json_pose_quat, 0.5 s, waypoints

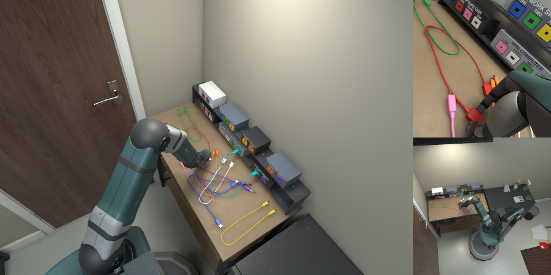R 333 -474 14, 12 4 -99, 31 -95 0, 8, tips 16 29 124, 15 61 125, 7 44 68. Base. Camera -216 -138 977, 54 -36 -76, -52 -85 3
{"arm": {"position": [0.333, -0.474, 0.014], "rotation": [0.009, -0.986, -0.157, -0.064], "gripper": 0.008, "thumb": [0.016, 0.029, 0.124], "index": [0.015, 0.061, 0.125], "middle": [0.007, 0.044, 0.068]}, "base": [0.000, 0.000, 0.000]}

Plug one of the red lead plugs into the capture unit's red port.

{"arm": {"position": [0.339, -0.478, 0.014], "rotation": [-0.028, -0.935, -0.346, 0.068], "gripper": 0.000, "thumb": [0.015, 0.033, 0.123], "index": [0.016, 0.057, 0.124]}}
